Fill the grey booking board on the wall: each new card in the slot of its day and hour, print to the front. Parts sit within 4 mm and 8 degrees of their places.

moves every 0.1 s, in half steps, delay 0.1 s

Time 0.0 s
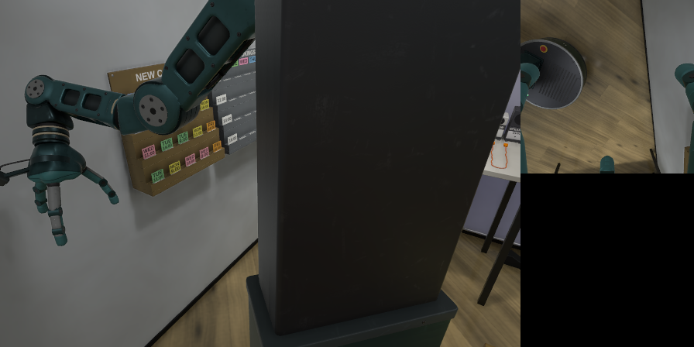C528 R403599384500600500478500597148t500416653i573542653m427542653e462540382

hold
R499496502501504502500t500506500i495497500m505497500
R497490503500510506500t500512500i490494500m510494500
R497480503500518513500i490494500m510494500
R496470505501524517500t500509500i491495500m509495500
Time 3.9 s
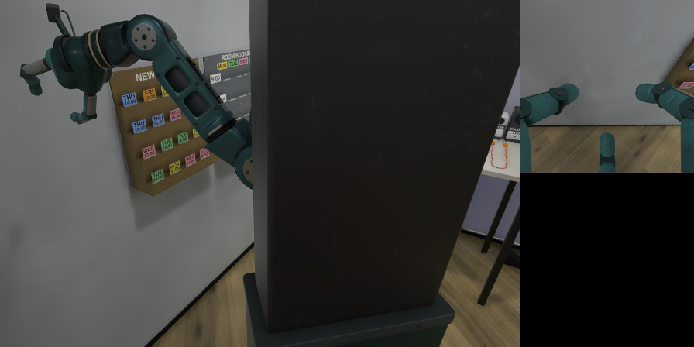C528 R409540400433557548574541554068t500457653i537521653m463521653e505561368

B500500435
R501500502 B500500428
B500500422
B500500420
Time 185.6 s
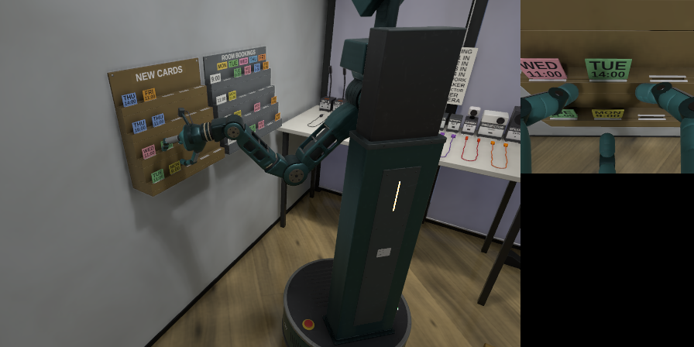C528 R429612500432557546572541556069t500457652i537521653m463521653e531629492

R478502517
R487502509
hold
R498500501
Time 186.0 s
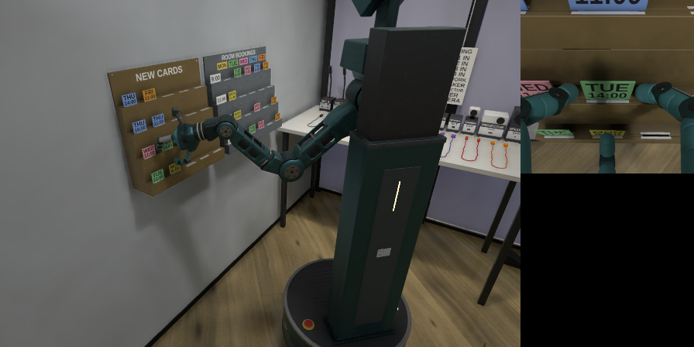C528 R424613503432557546572541556069t500457652i537521653m463521653e529627494

hold
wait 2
Rt500505500i495497500m504497500
hold
Rt500505500
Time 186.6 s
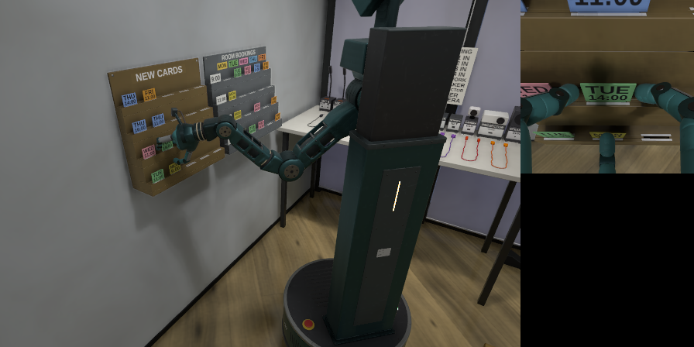C528 R424613504432557546572541556065t500459653i535520653m465520653e528627494

Rt500501500i499499500m501499500
Rt500502499i497498499m503498499
hold
R500496500t500503499i496498499
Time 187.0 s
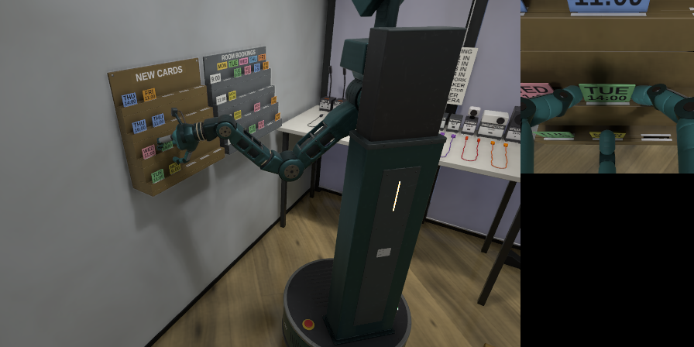C528 R424613504432557546572541556058t500462652i532519653m468519652e528627494

R500490500t500502500
R500478500
R500464500
R502454501
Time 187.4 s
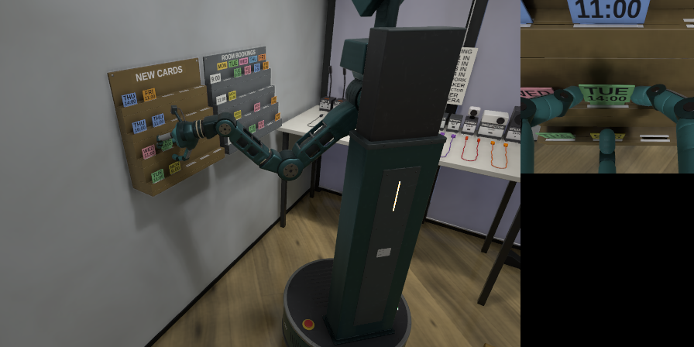C528 R424610504432557546572541556056t500463652i532518652m469518652e528626494

R504448499
R512454501
R524466505
R539482522
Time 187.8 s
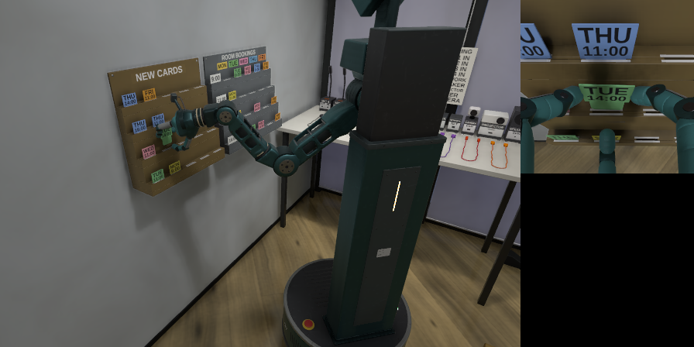C528 R425601504432557546572541556056t500463652i531518652m470518652e524622493

R556492543
R566498565
R569502578
R565502584
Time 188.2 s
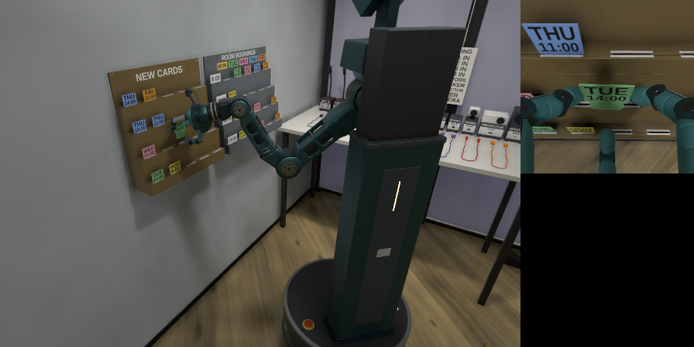C528 R437599514432557546572541556056t500463652i531518652m470518652e527626498

R563500585
R560500586
R560500586
R560500586
